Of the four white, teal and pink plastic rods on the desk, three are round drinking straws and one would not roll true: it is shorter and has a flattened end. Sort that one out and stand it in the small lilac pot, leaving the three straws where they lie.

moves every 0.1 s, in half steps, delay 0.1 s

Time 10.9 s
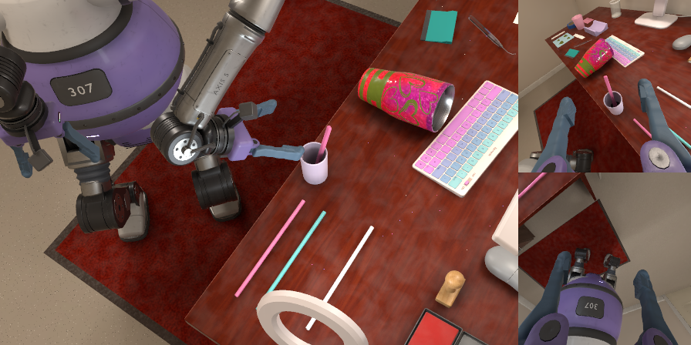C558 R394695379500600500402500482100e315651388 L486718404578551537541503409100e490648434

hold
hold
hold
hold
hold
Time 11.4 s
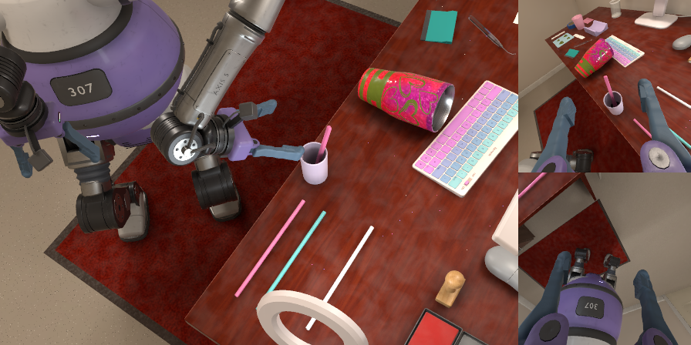C558 R394695379500600500402500482100e315651388 L487718404578551537541503409100e490648434

done
